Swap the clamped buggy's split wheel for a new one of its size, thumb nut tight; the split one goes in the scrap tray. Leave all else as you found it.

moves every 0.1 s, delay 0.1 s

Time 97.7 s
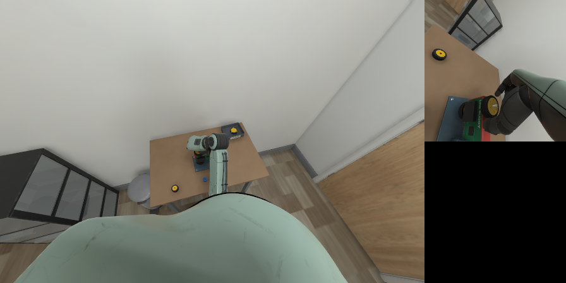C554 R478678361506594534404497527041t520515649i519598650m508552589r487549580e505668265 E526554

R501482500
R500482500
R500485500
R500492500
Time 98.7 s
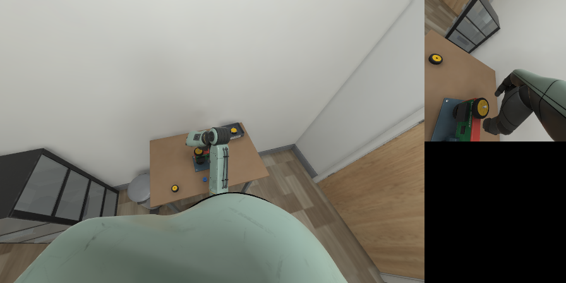C554 R478670361506594534404497527043t519514649i519599650m508552591r487549580e505667270 E526554

Rt500478498i509521498m500560552
Rt500484498i507514498m500568532
Rm503542508
Rm502520499
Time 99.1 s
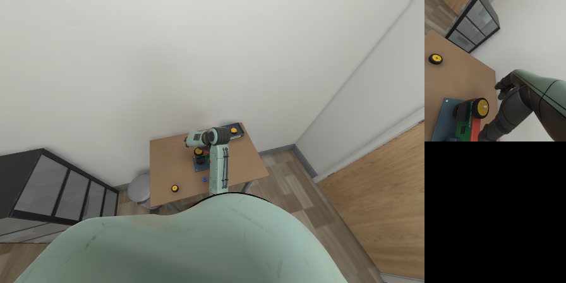C554 R478670361506594534404497527105t519490648i529622650m507606651r487549580e505667270 E526554

hold
R500498499t500502501i500496501m500497500
R502493495499500500500t500505501i500492501m500491500
R504490488498499500500t500508501i500489501m500488500
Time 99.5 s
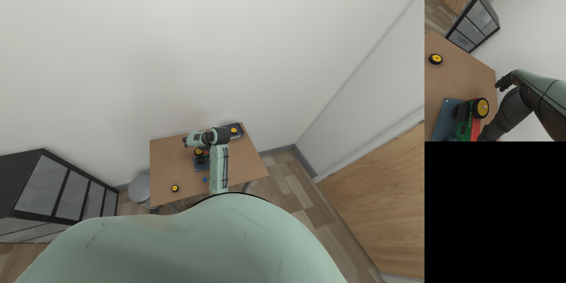C554 R478669361506594534404497527115t519487648i530624649m508624650r487549580e505667270 E526554

R509493477496499501500t500511501i500489500m500489500
R513500467493500501500t500510500i500490499m500489500
R514510462491500501500i500490499m500489500
R514519463490500501500t500504499i500490500m500489500
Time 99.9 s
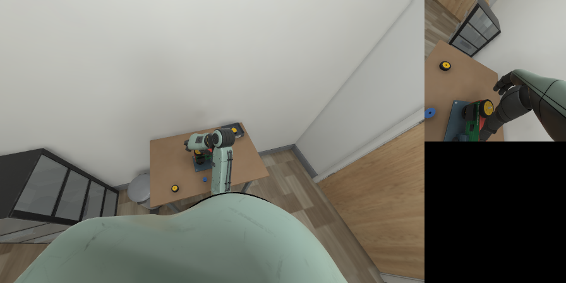C554 R481667351505596528403498526092t519499650i530610650m508609650r487549580e506668267 E526554

R512528468489500501500t500503498i500489500m500489500
R510535473489500501500t500506499i500489500m500489500
R508540480489500501500t500509500i500489500m500489500
R506542485490499501500t500510500i500494500m500495500
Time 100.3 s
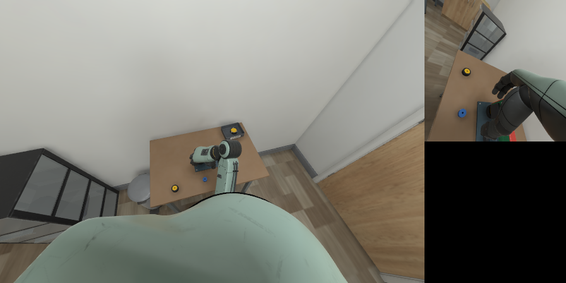C554 R487679336503599514403500526072t520505649i530596650m508595650r487549580e506670256 E526554

R504542491491499500500t500511500i500496500m500495500
R502539496494500500500t500511500i500496500
R501530498496500500500t500511500
R500519499t500502500i500498500m500498500
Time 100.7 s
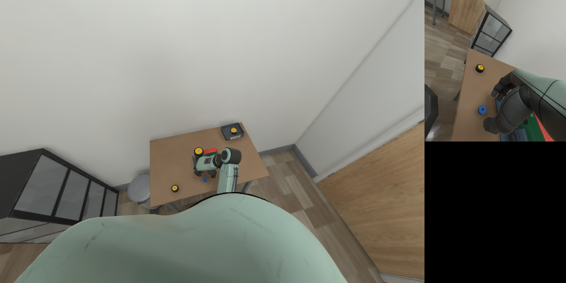C554 R489697331502600501403502525051t519518649i530589650m508587650r487549580e506670250 E526554

R500509500t500507499i500495500m500495499r500500497
Rt500501500i501500500m500501500r500499500
Rt500502500i501500500m500501500r500500501
Rt500501500i500502500
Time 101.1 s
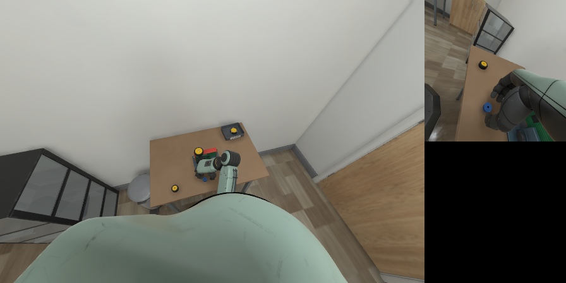C554 R489702331502600499403503525041t520524648i530585650m508584649r487549578e505670248 E526554

R499501500500501500500t500501500i500498500m500498500
R496507502500503500500t500500501i500501500m500501500
R494514503500504500500t500504500i500498500m500498500r500500499
R496519502500504500500t500501500
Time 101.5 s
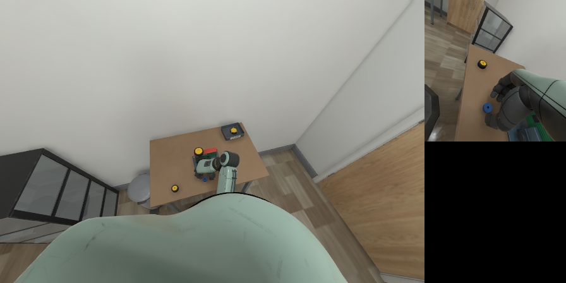C554 R488704332503600499404503528042t520525649i531586650m508586649r487549580e505670248 E526554

R498520500500503500500t500502499i499500500m500499500
R500516500t500507499i500497500m500497500r500500499
R500511500501501500500t500501500i500499500m500500501r500500501
R500505500t500503500m500499500r500499500
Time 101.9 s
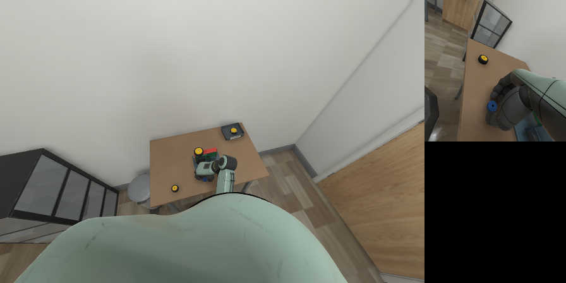C554 R487712332503600499405503531034t520530648i531583650m508583650r487549579e505671245 E526554

Rt500498501m500501500r500500501
hold
Rt500500501i500499500m500498500
Rt500505500i500495500m500494500
Rt500508500i500492500m500491500
